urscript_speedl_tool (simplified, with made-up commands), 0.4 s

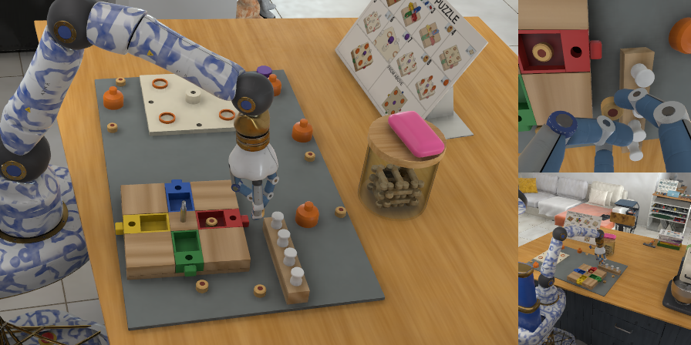R 83 1041 1146, 10 100 -2, 94 -10 -33, 23, tips 0 19 122, 18 9 149, -18 9 148. Base. Camera 1152, 6 64 77, 100 -9 0

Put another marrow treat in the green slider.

speedl(in_tool([-0.125, -0.185, -0.001, 0.01, -0.02, 0.20]), a=5)
rq_move(220)
set_thumb([0.000, 0.000, 0.000])
set_index([0.000, 0.000, 0.000])
set_middle([0.000, 0.000, 0.000])
set_base([0.000, 0.000, 0.000])
